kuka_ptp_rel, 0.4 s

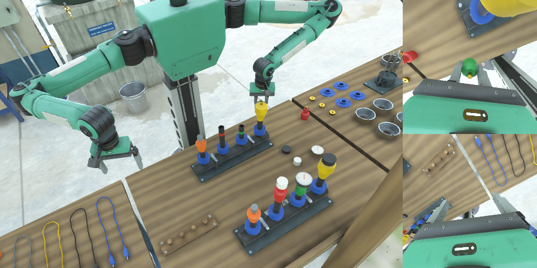R joints 80 79 -73 111 -89 97 -124, 490 -462 322, 1 1 -100, -41 -91 -1, 108. L joints 85 56 -116 140 65 -73 52, 340 220 143, 0 0 -100, -58 -81 1, 35. Torso joints 776. Base. Camera 1093 -414 983, -64 26 -72, 48 87 -11

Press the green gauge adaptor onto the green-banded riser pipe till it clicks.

R: PTP_REL {A1 -1.12, A2 -0.06, A3 1.20, A4 -0.02, A5 -0.16, A6 0.18, A7 -0.02}
L: PTP_REL {A1 11.00, A2 -4.92, A3 9.59, A4 -0.52, A5 18.99, A6 -6.08, A7 1.44}
L: GRIP(25.3)
